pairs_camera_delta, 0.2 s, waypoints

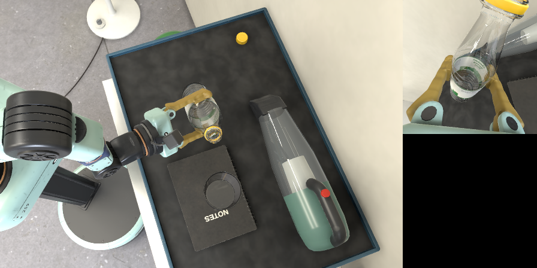R 10 -46 671, 83 -41 38, 20 85 49, 59. Camera 1750, 1 -28 -96

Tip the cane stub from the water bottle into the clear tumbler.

position x=+11 y=+2 z=-1 rotation rx=+7.2 ry=-0.9 rz=+6.1 grip=-10
